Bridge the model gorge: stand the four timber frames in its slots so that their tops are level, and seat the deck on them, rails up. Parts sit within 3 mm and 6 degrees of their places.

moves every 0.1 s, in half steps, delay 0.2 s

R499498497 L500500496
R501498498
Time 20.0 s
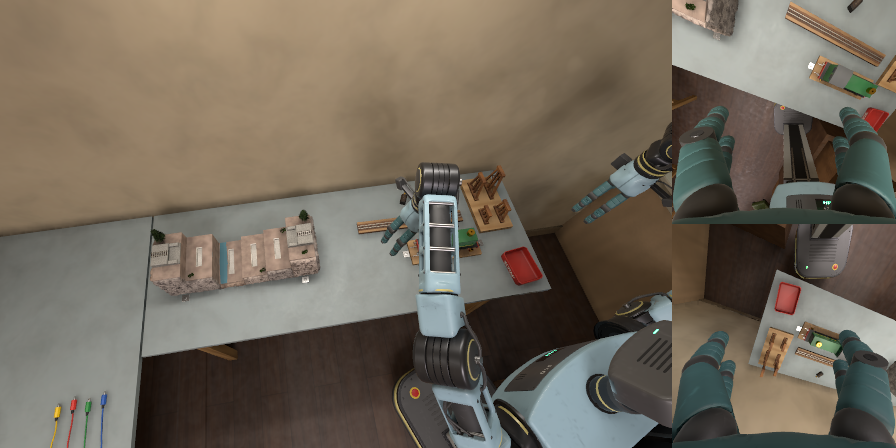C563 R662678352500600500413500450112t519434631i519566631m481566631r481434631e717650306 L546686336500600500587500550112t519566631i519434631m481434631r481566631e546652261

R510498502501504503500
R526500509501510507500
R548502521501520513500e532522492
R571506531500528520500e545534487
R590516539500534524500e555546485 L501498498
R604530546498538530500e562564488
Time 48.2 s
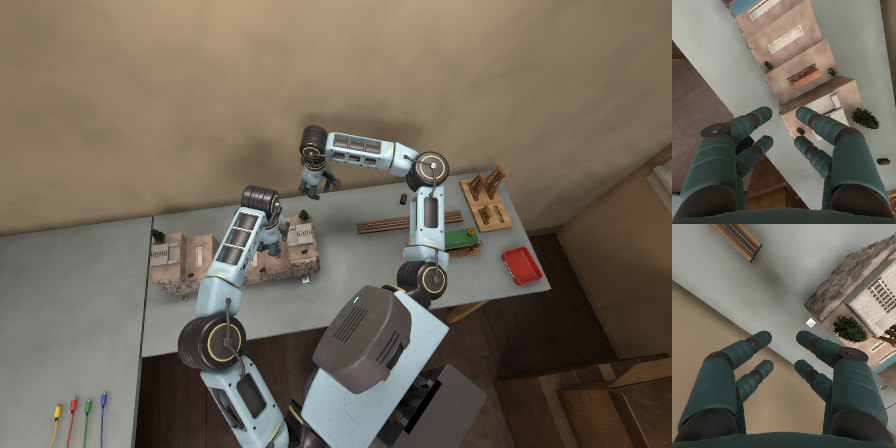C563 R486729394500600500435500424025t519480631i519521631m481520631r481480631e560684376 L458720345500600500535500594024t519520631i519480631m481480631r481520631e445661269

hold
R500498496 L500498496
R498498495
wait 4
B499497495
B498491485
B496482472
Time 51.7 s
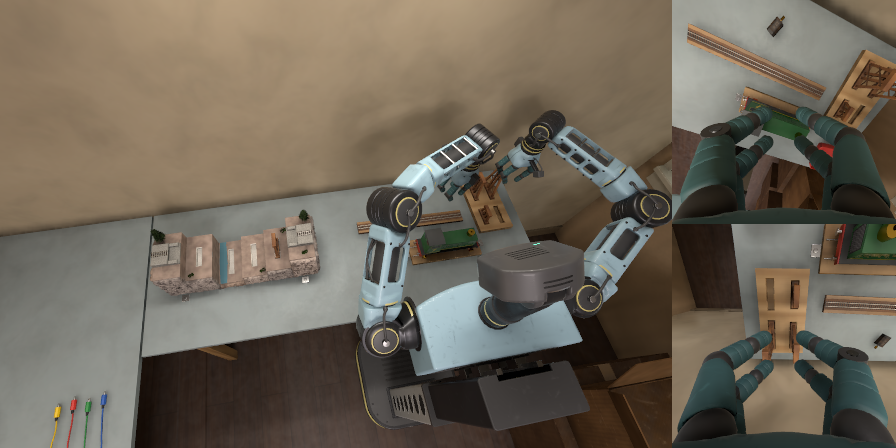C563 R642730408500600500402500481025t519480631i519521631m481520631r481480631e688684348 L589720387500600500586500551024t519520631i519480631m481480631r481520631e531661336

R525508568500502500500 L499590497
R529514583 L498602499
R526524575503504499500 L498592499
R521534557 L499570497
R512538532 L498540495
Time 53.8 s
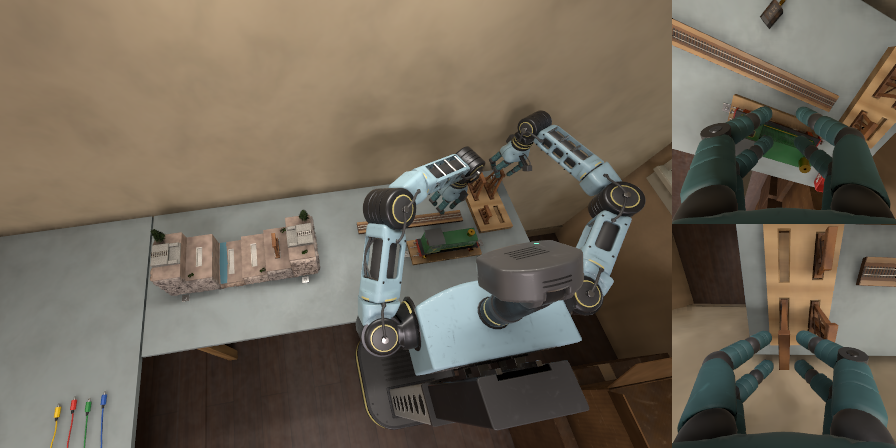C563 R648747426500600499402500482025t519480631i519521631m481520631r481480631e680690356 L589741387500600500586500551024t519520631i519480631m481480631r481520631e530668341

Rt500505500i500495500m500496500r500505500
hold
Rt500505500
Rt500505500i500495500m500496500r500505500
Rt500505500i500496500m500496500r500505500
Rt500505500i500496500
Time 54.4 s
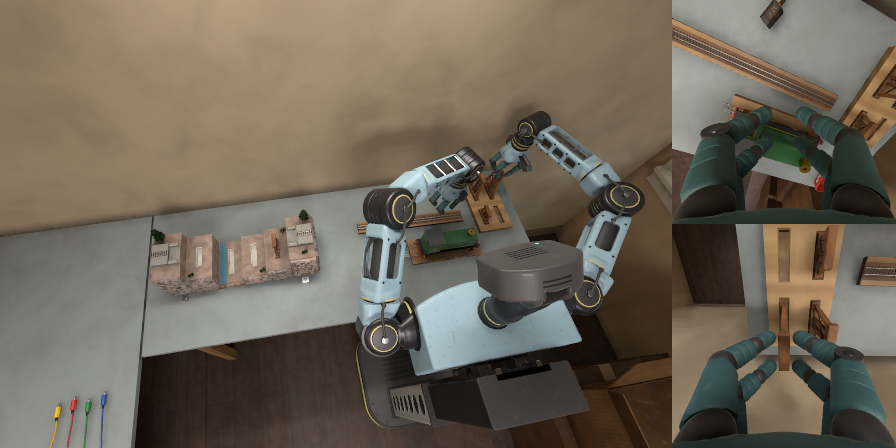C563 R648747426500600499402500482014t519486631i519516631m481516631r481485631e680690356 L589741387500600500586500551024t519520631i519480631m481480631r481520631e530668341

Ri500498500m500496500r500505500
Rt500503499i500495499m500496499r500504499
Rt500509495i500485493m500487494r500513494
Rt500515492i500476488m500478489r500522488
Rt500516491i500475486m500476487r500524486
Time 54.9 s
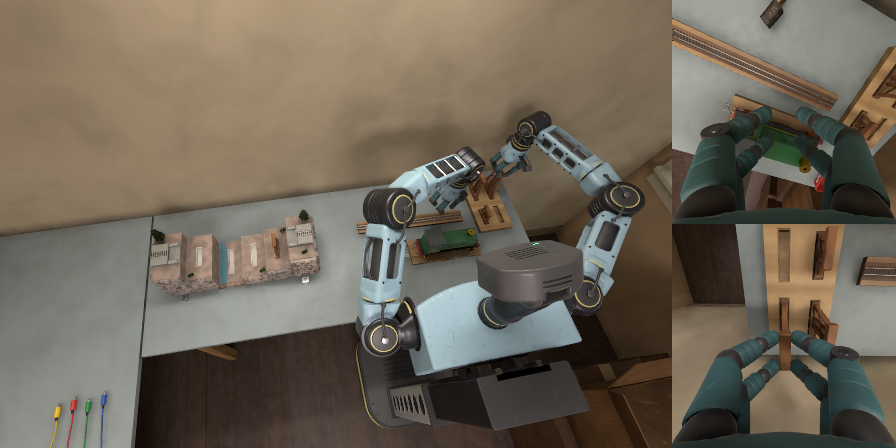C563 R648747426500600499402500482007t519490631i519513631m481513631r481489631e680690356 L589741387500600500586500551024t519520631i519480631m481480631r481520631e530668341

Rr500523487
R497492497t500515493 L495498498
R497474497r500522488 L472488494
R497454497500496500500 L443478490
R497436497500484500500 L408464486e425464478
R497428497500468500500 L384456482500502500500e407460468
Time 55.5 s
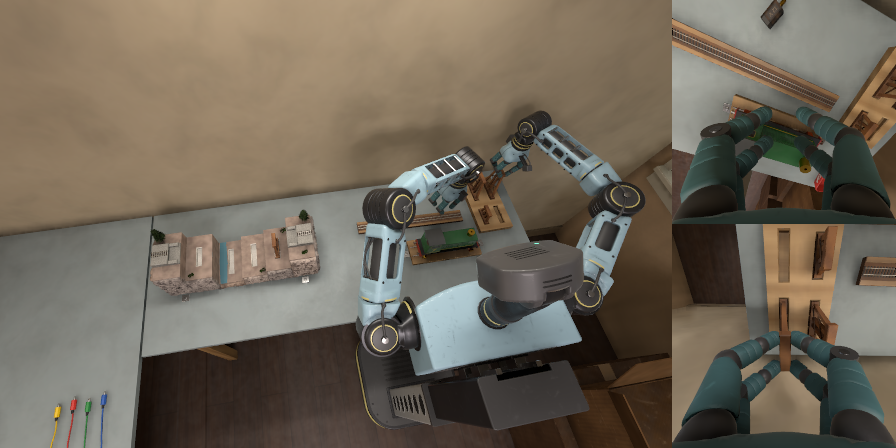C563 R648744426500600499402500482006t519490630i519512630m481512630r481490630e680689356 L586740387500600500586500551024t519520631i519480631m481480631r481520631e527666340

R497426497500456500500 L371450480e400462460
R499428497500452500500 L367448479e397468455
R499430497500450500500 L367448479
R497430497501450498500 L369448480
R493430495501450498500 L373450481
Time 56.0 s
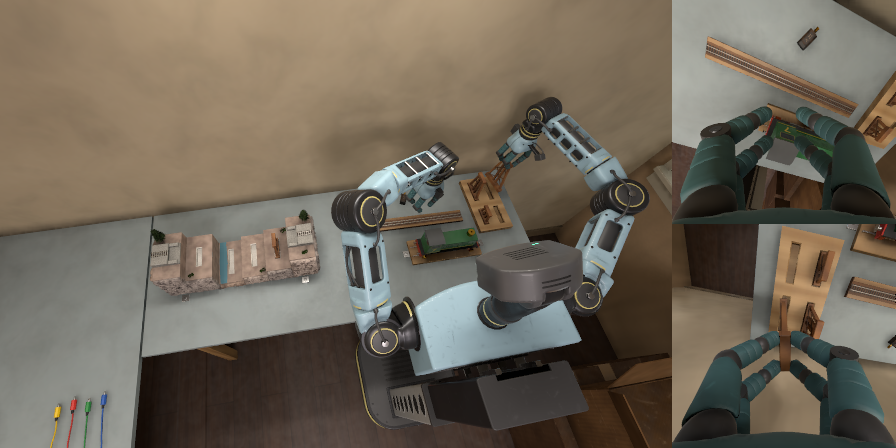C563 R647731426500600499409500459006t519490630i519512630m481512630r481490630e678684356 L564731384501600501586499550024t519520631i519480631m481480631r481520631e506658332

R489430495500450500500 L381454483
R485432494500450500500 L402462483497500501500
R481434494500450500500 L427472487
R475436491500450500500 L458484492e481498483
R469438491500450500500
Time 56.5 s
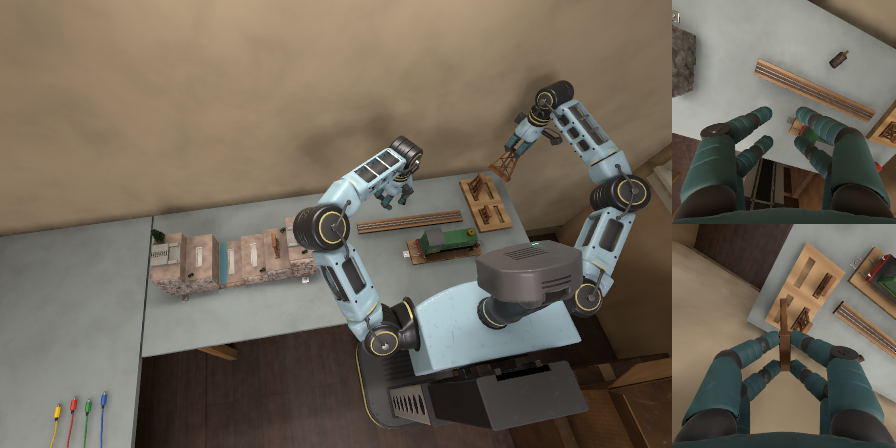C563 R645715425500600500432500426006t519490630i519512630m481512630r481490630e675679356 L539721381501600500586499550024t519520631i519480631m481480631r481520631e489657321

R463442490500450500500
R457446488500450500500 L499498497
R451452487500450500500
R446458485500450500500
R441464485502450501500
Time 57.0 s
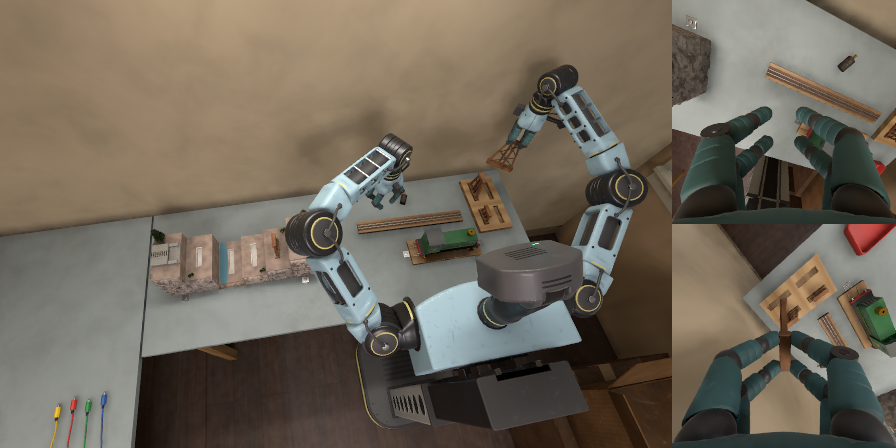C563 R638704423500600499463500407006t519490630i519512630m481512630r481490630e668674358 L536721380500600500586500550024t519520631i519480631m481480631r481520631e489657320

R439468484502450501500e463480505
R437474483500450500500
R437478483500450500500
R436482483500452500500
R434486482500450500500e461486505
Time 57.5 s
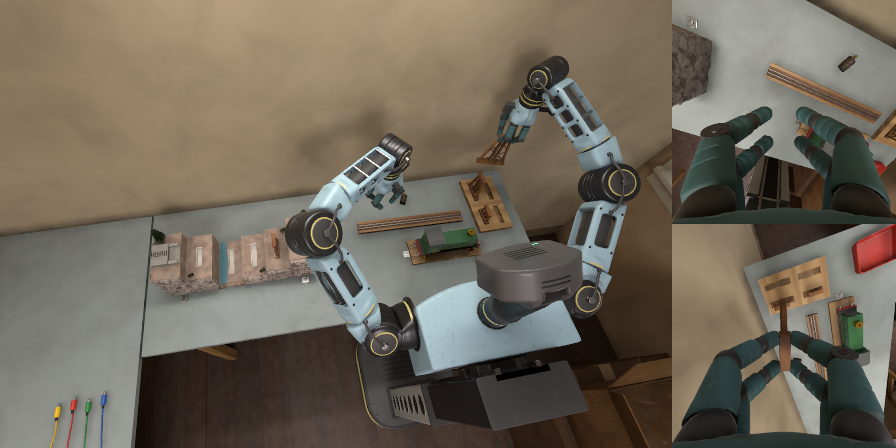C563 R627698421500600500495500400006t519490630i519512630m481512630r481490630e661671359 L536721380500600500586500550024t519520631i519480631m481480631r481520631e489657320

R434488482500450500500e460482502
R434488482500450500500
R434488482502450501500
R434488482502450501500
R434488482500450500500
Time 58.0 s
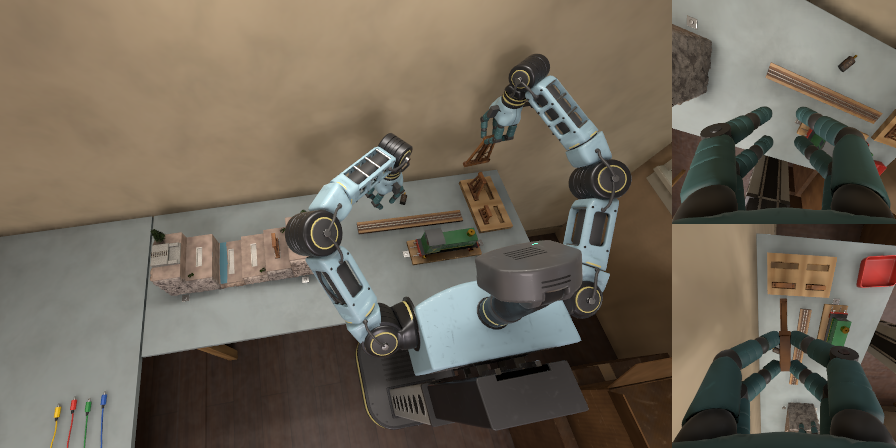C563 R613695418501600500530500405006t519490630i519512630m481512630r481490630e653668360 L536720380500600500586500550024t519520631i519480631m481480631r481520631e489657320

R436488483499452502500
R433488484499450502500
R433488484499450502500
R434488482500450500500
R436490483500452500500
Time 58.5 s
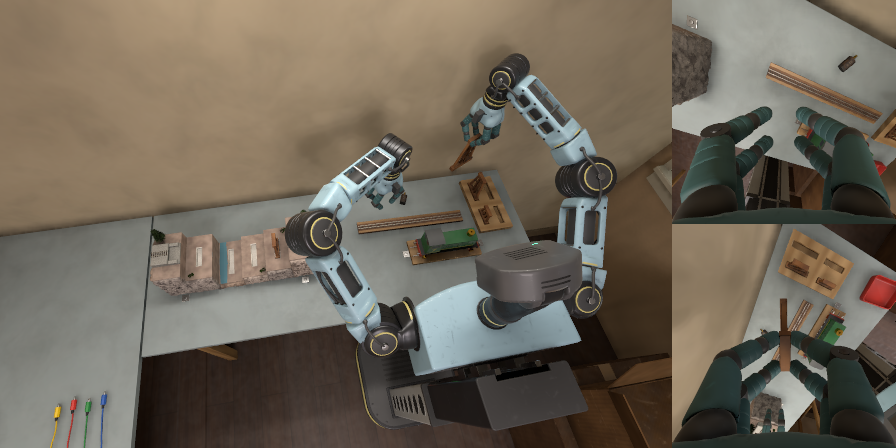C563 R599693415500600500562500422006t519490630i519512630m481512630r481490630e644667360 L536721380500600500586500550024t519520631i519480631m481480631r481520631e489657320

R440490482502454501500
R446490485502458501500
R464494488502472501500
hold
R495498496500494500500
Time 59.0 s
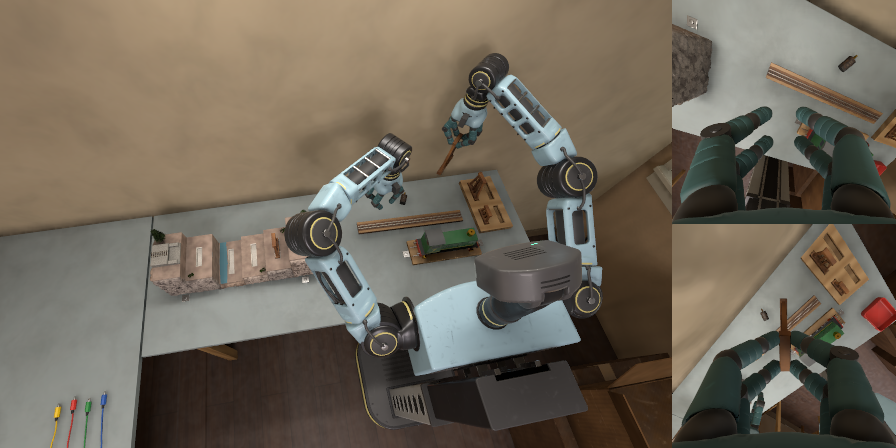C563 R586691412500600500584500446006t519490630i519512630m481512630r481490630e633666360 L536721380500600500586500550024t519520631i519480631m481480631r481520631e489657320

Rt500514494m500476487
R503498497
hold
hold
hold
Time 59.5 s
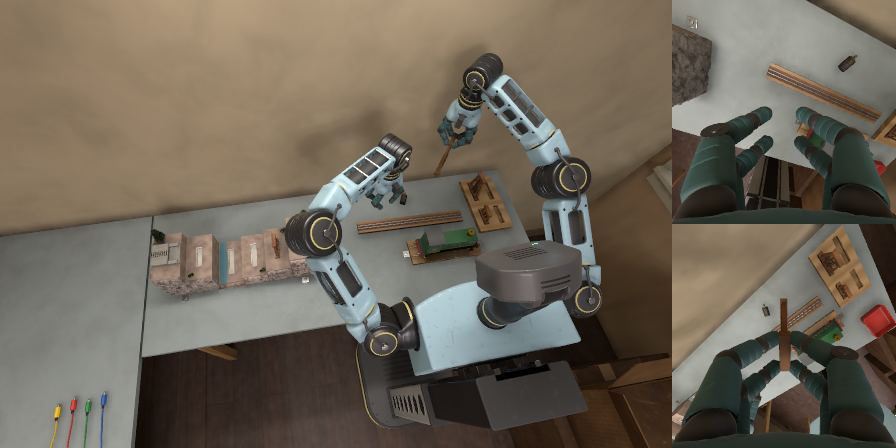C563 R585690412500600500587500450006t519490630i519512630m481512630r481490630e632666360 L536721380500600500586500550024t519520631i519480631m481480631r481520631e489657320

R504500495 L503500499
hold
hold
R503500497 L503498497
hold
hold
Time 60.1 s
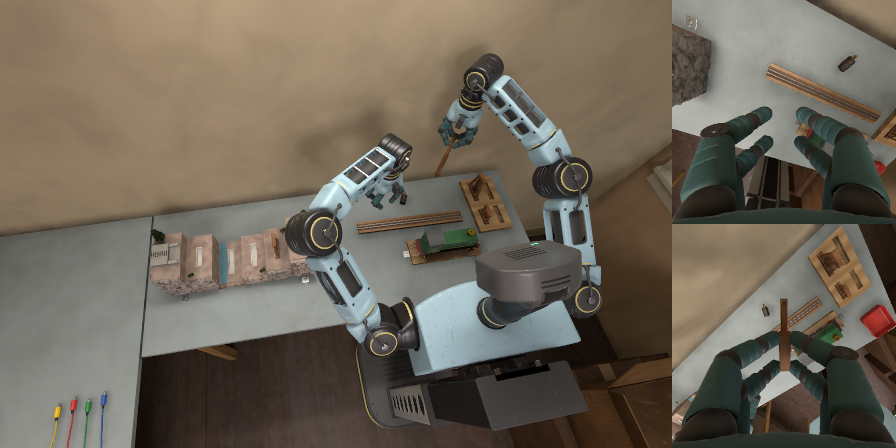C563 R585691412500600500587500450006t519490630i519512630m481512630r481490630e633666360 L536721380500600500586500550024t519520631i519480631m481480631r481520631e489657320

B500502502
B501508509
B503518519
L493500497 B505528531
B506538541
B506546549
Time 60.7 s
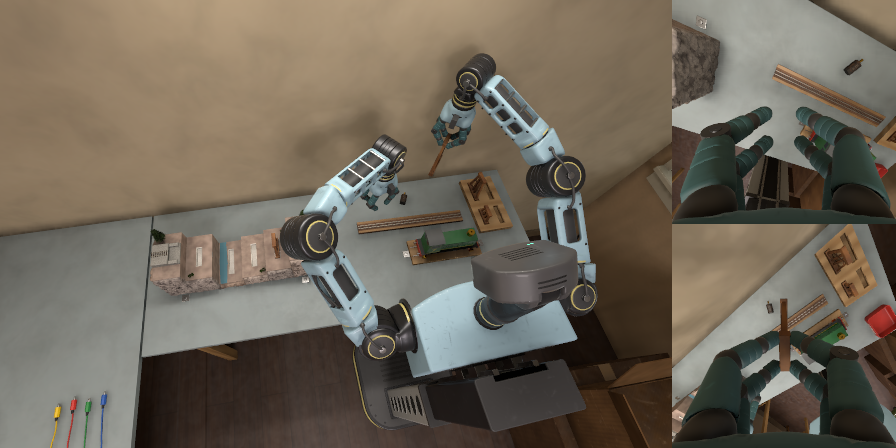C563 R574691412500600500589501454006t519490630i519512630m481512630r481490630e622666362 L526720378500600500584500554024t519520631i519480631m481480631r481520631e480657315

B506553556
B507558563
B507562568
B507566571
B507567573
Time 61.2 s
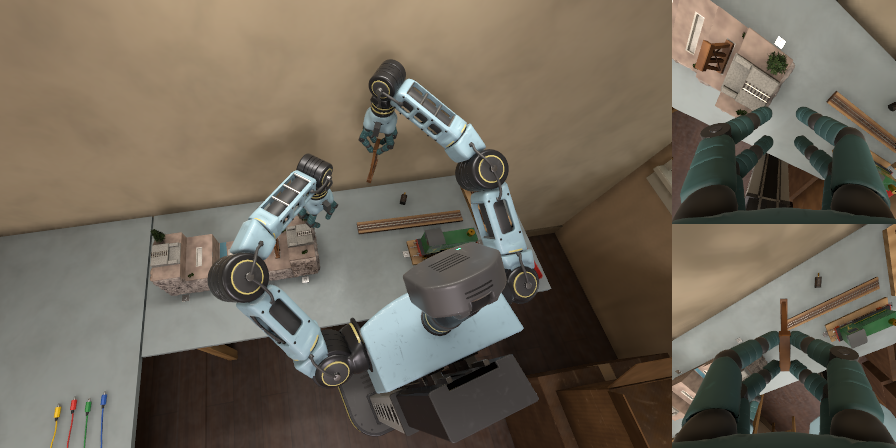C563 R510691402500600500597500476006t519490630i519512630m481512630r481490630e576666365 L472721358500600500569500572024t519520631i519480631m481480631r481520631e446657290

B508567573
B508565571
B507563567
B506558562
B506552556
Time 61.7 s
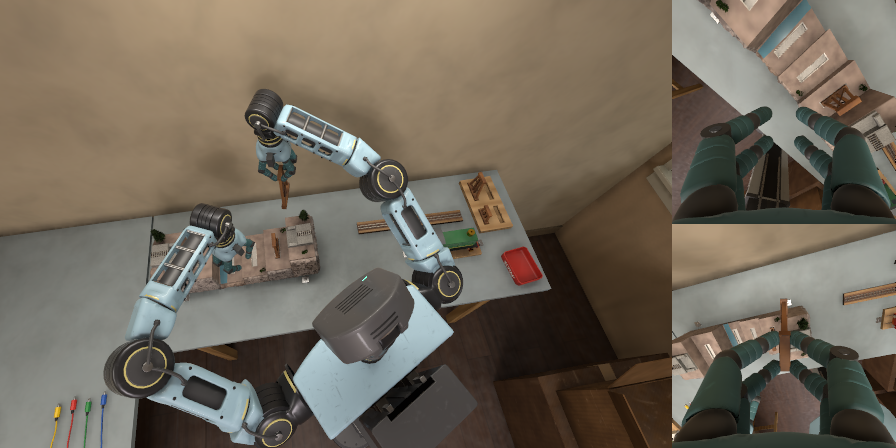C563 R451691377500600500600500499006t519490630i519512630m481512630r481490630e519666355 L424721326501600500551500586024t519520631i519480631m481480631r481520631e413657250

B506544549
B505536540
B504527530
B503518519
B502508509
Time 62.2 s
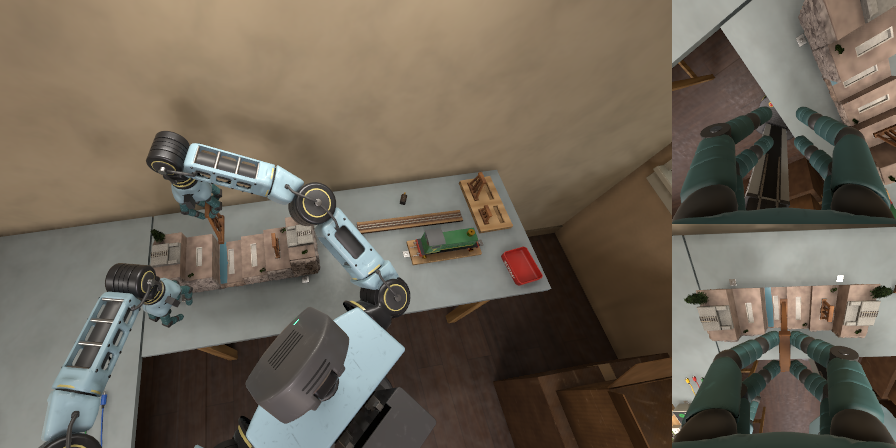C563 R414691352500600501599499515006t519490630i519512630m481512630r481490630e485666342 L396721296501600500536499593024t519520631i519480631m481480631r481520631e397657221

hold
hold
hold
hold
hold
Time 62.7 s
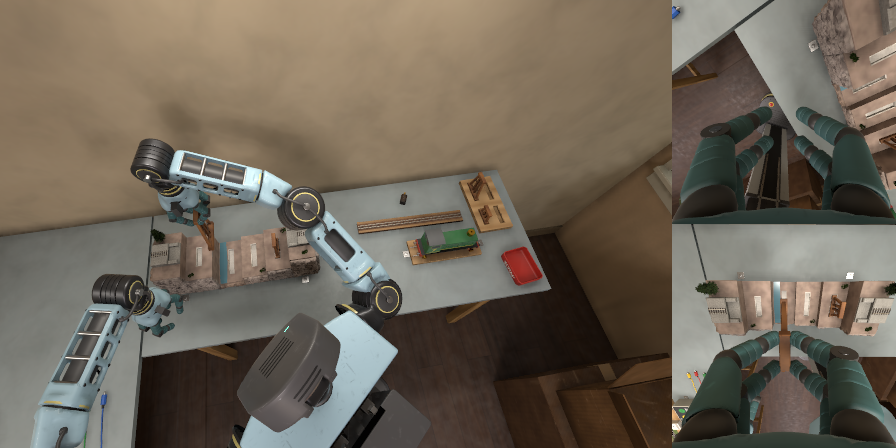C563 R412691350500600500599500517006t519490630i519512630m481512630r481490630e481666340 L394720295500600500534500594024t519520631i519480631m481480631r481520631e396657218

R502524496 L500528500
R504550502 L505556504
R507584505 L505586509
R506604507500502500500 L504594511
R505616504 L503586508
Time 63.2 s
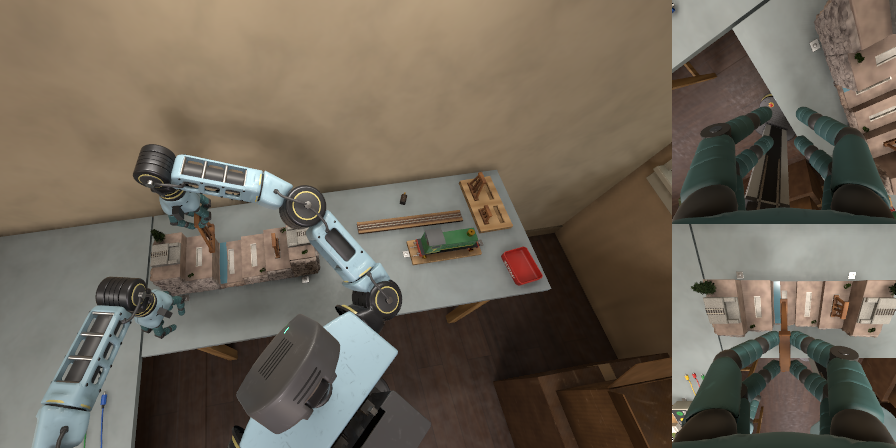C563 R411697350500600501599500517006t519490630i519512630m481512630r481490630e483669344 L394728295501600500534500594024t519520631i519480631m481480631r481520631e394659219

R504620502 L503566503502498501500
R504622502 L504538500
R506620501498502499500
R505612502 L503504499
R505600502
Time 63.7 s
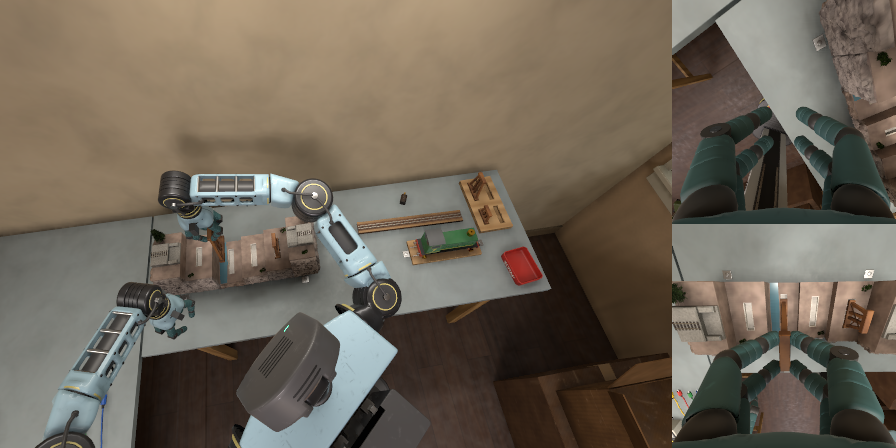C563 R411722351501600501599499516006t519490630i519512630m481512630r481490630e487679353 L394741296500600500534500594024t519520631i519480631m481480631r481520631e392663222

R502580501
R503558499
R503534497
hold
hold
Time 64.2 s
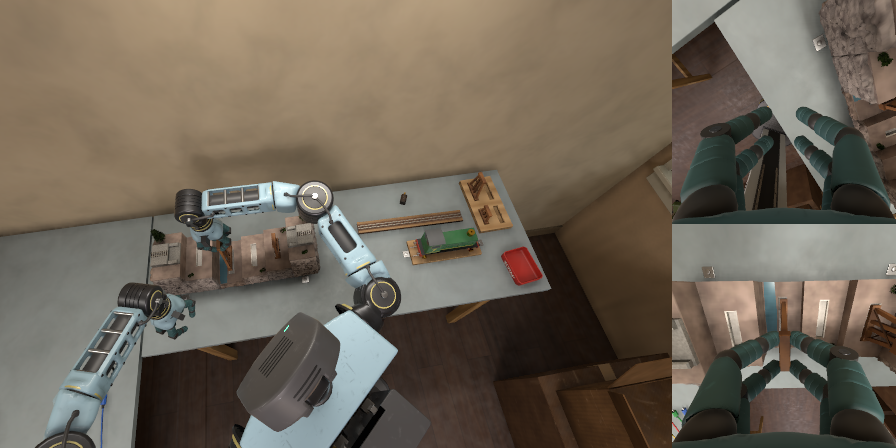C563 R412739352501600500599499515006t519490630i519512630m481512630r481490630e488686356 L394741296500600500534500594024t519520631i519480631m481480631r481520631e392663222

hold
R501498498
hold
R499502497
R497510497
R497518497
R499524497
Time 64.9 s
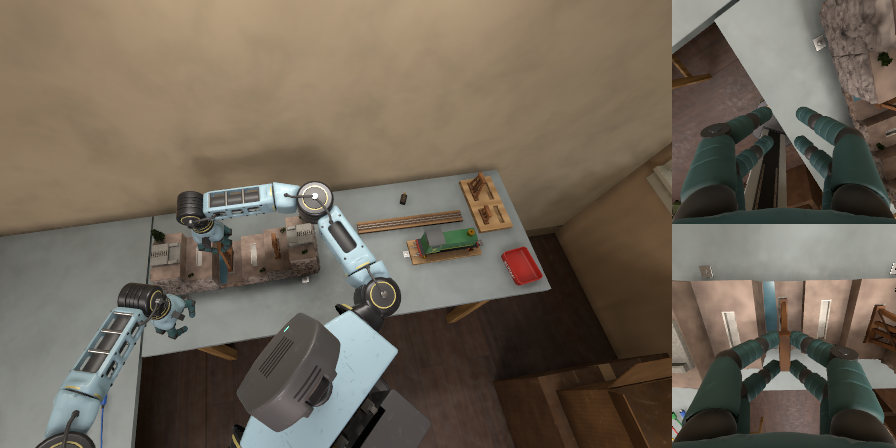C563 R411740351501600500599499515006t519490630i519512630m481512630r481490630e488686356 L394741296500600500534500594024t519520631i519480631m481480631r481520631e392663222

R501524498
R503522499
R503514499
R503508499
hold
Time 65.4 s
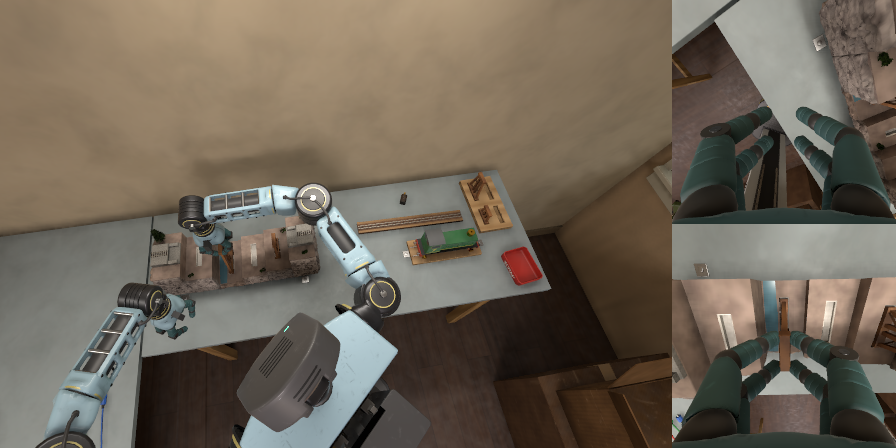C563 R411745351501600500599499515006t519490630i519512630m481512630r481490630e488688356 L394741296500600500534500594024t519520631i519480631m481480631r481520631e392663222

hold
hold
R503502497
hold
R503504497
hold
R503506499
hold
hold
R501500498
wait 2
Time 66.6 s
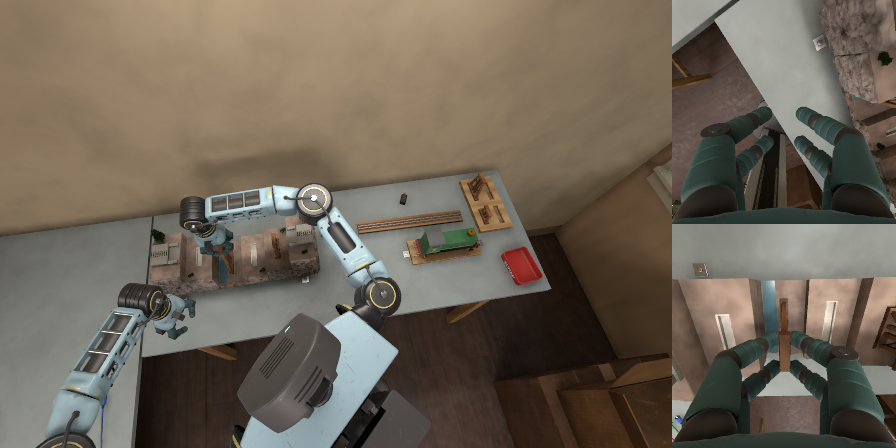C563 R411745351501600500599499515006t519490630i519512630m481512630r481490630e488688356 L394741296500600500534500594024t519520631i519480631m481480631r481520631e392663222

R503500499
hold
R503498499
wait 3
Rt500511495i500480490m500480489r500519490
R503502499t500504499i500492497m500492497r500507497
R503506499t500499500i500501500m500501500r500499500
Rt500497500i500503500m500503500r500497500
R503506499t500495500i500505500m500505500r500496500
R503504499t500492500i500507500m500508500r500492500
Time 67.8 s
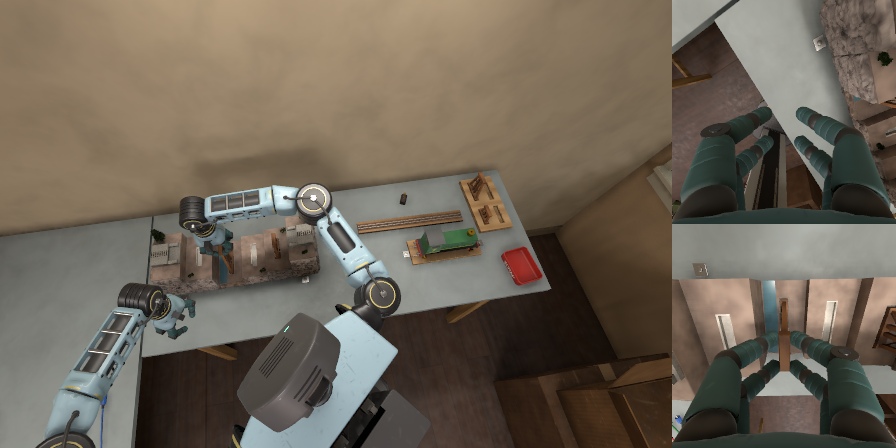C563 R411745351501600500599499515010t519488631i519514631m481514630r481488631e488688356 L394741296500600500534500594024t519520631i519480631m481480631r481520631e392663222

Rm500506500
Ri500503500m500503500
R503496497 L502496496
R503476499m500500501 L497482492
R503456499500502500500 L489462484
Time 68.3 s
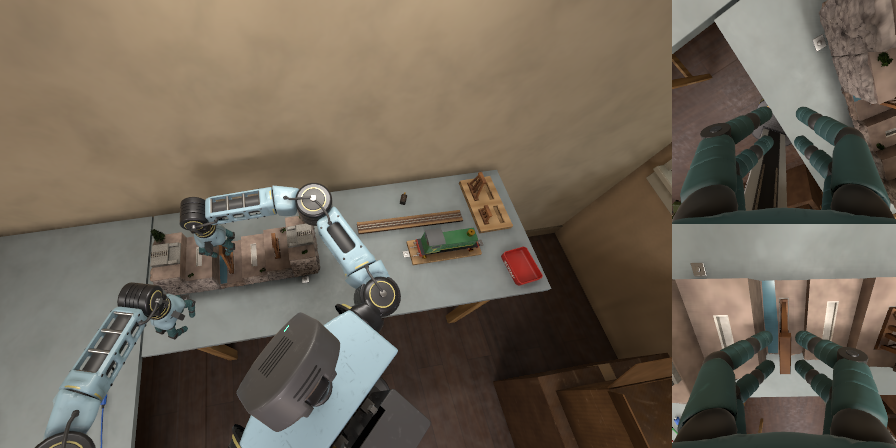C563 R411745351501600500599499515024t519480631i519520631m481520630r481480631e488689356 L394741296500600500534500594024t519520631i519480631m481480631r481520631e392663222

R503444499500512500500 L483438475
R503448497500526500500 L477422468
R502458496500538500500 L476418465
R503464497500546500500 L477424468497502501500
R503468499500548500500 L480440476
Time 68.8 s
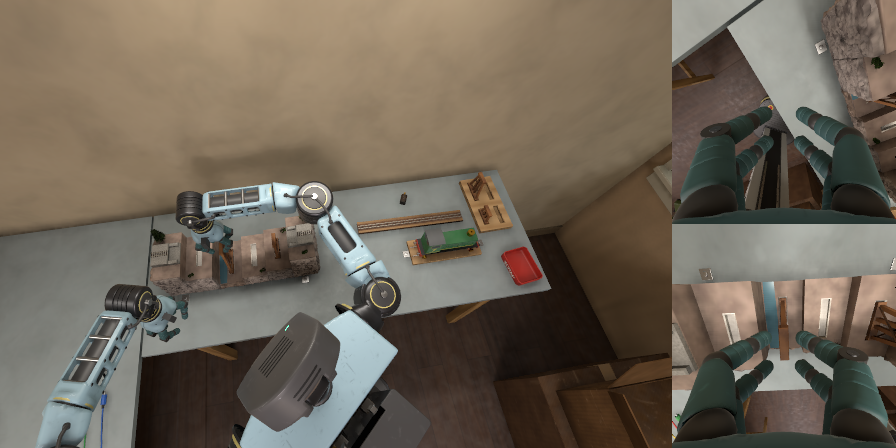C563 R412737351501600500600499507024t519480631i519520631m481520631r481480631e488685355 L391731292500600501534499594024t519520631i519480631m481480631r481520631e392661215

R505470498500548500500 L486454483
R505470498500548500500 L491472490
R506470496500548500500 L499486493
R506470496500548500500
R506472496500548500500
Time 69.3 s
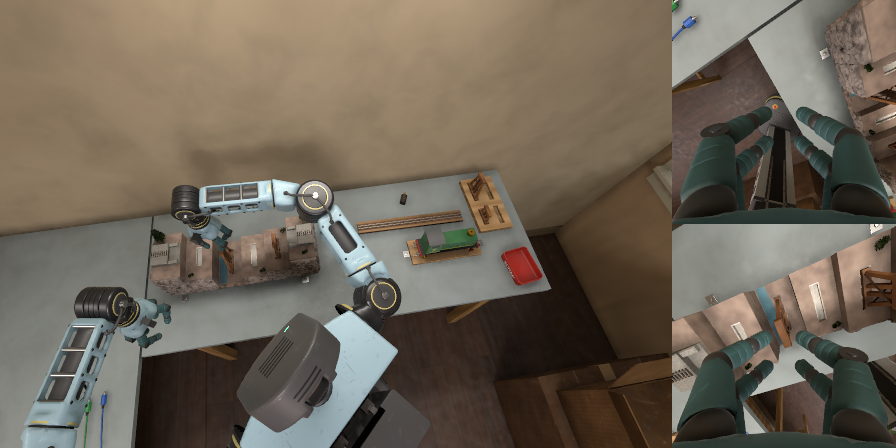C563 R412730351501600500595499469024t519480631i519520631m481520631r481480631e488682354 L387720288500600500535500594024t519520631i519480631m481480631r481520631e393659212

R506472496500548500500
R507472494500548500500
R507470494500548500500
R510470493500548500500
R510472493500548500500
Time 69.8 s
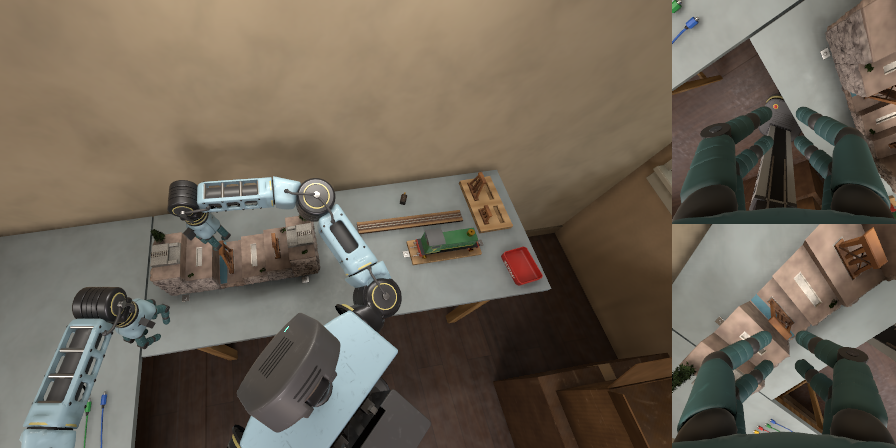C563 R413725350500600500581499442024t519480631i519520631m481520631r481480631e489679354 L387720288500600500534500594024t519520631i519480631m481480631r481520631e393659211

R510472493500548500500
R510472493500546500500
R510472493500546500500
R510472491500548500500
R510472491500548500500
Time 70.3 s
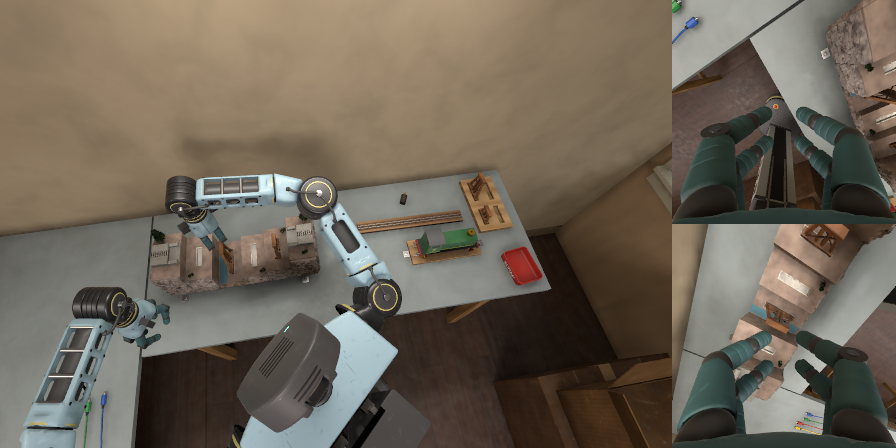C563 R414719349500600500557500418024t519480631i519520631m481520631r481480631e490676353 L387720288500600500534500594024t519520631i519480631m481480631r481520631e393659212

R512472492500548500500
R513474490500548500500
R516480489500548500500e507480494
R516490488500548500500 Le503496503
R516504489500546500500
